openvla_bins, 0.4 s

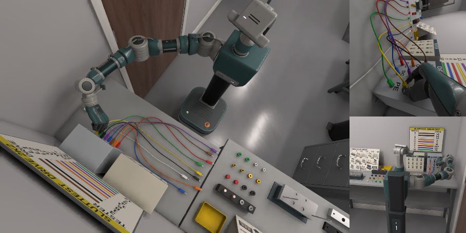R -374 65 878, -41 76 51, 84 53 -11, 2, tips 16 36 124, 16 60 126, 7 45 63, -10 43 56, -22 42 51. Base. Camera 1003, 6 -29 -95

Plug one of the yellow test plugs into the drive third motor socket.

128 128 128 128 128 128 26 128 123 128 128 133 128 128 128 130 128 127 129 128 127 129 128 128 128
